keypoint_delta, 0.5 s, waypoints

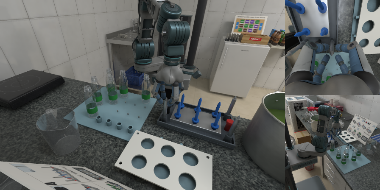R 107 341 494, 0 100 0, -95 0 -32, 34, tips 0 -27 157, 26 0 158, 0 26 157, -26 0 158. Base. Camera 484, 1 55 84, 100 -1 0

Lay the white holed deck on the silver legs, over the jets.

R505497400537500515466500487t500482500i520500500m500520500r481500500 B500500500
